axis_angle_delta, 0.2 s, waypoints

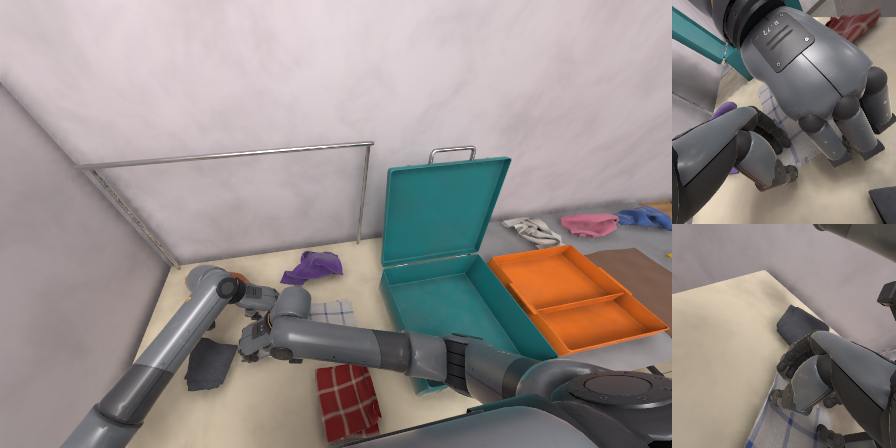R 338 144 21, 0 0 -100, -1 100 0, 28, tips 17 24 123, 26 69 124, 6 69 125, -15 69 121. L 437 141 21, 1 7 -100, -1 100 7, 27, tips 17 -25 124, 25 -69 125, 6 -69 125, -15 -69 121. Base. Head -10 45. Camera 130 -14 682, 70 -12 -71, -17 -98 0

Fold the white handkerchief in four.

right position: 0.0 0.0 -0.3; gripper: 2.8; thumb: 0.0 0.0 0.0; index: 0.0 0.0 0.0; middle: 0.0 0.0 0.0; ring: 0.0 0.0 0.0
left position: 0.0 0.0 -0.2; rotation: 0.76 -0.54 -0.35 0.1; thumb: 0.0 0.0 0.0; index: 0.0 0.0 0.0; ring: 0.0 0.0 0.0
base: 0.0 0.0 0.0
